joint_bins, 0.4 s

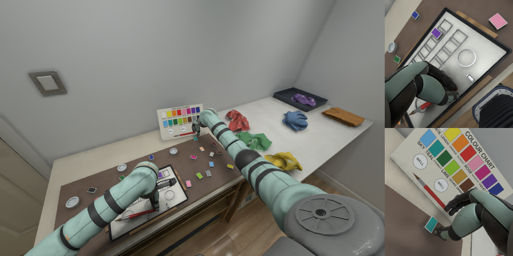R joints 47 35 -6 53 50 -70 25, 654 -405 78, 0 0 -100, 99 -13 0, 37, tips 13 15 104, 18 64 105, 4 64 105. L joints 54 9 -58 91 85 -126 120, 369 -62 57, -50 0 -87, -87 0 50, 5, tips 13 -30 105, 18 -48 105, 3 -48 105. Torso joints 286. Base. Camera 114 -46 627, 67 -41 -62, -49 -87 4

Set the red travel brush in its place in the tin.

128 128 128 128 128 128 128 116 128 128 128 128 128 128 128 128 128 130 135 123 148 120 123 132 36 128 132 128 128 124 128 128 124 128 128 128 128 128
